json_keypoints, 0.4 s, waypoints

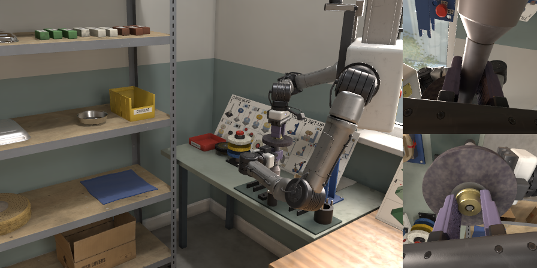R 330 -29 328, 0 1 -100, 18 98 1, 29. L 327 -32 238, -43 -90 0, 90 -43 -1, 24. Base. Camera -45 1590 888, 38 -86 -33, -91 -41 2
{"right": {"points": [330.2, -30.3, 448.4, 325.5, -53.8, 328.3, 334.2, -5.2, 328.6]}, "left": {"points": [379.2, 76.2, 238.0, 347.0, -41.4, 237.5, 307.7, -22.6, 237.8]}, "base": [0.0, 0.0, 0.000]}

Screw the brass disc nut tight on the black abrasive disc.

{"right": {"points": [330.4, -30.6, 449.4, 312.8, -56.9, 329.2, 347.6, -2.7, 329.6]}, "left": {"points": [379.7, 76.3, 239.7, 337.0, -36.3, 239.5, 318.9, -27.7, 239.7]}}
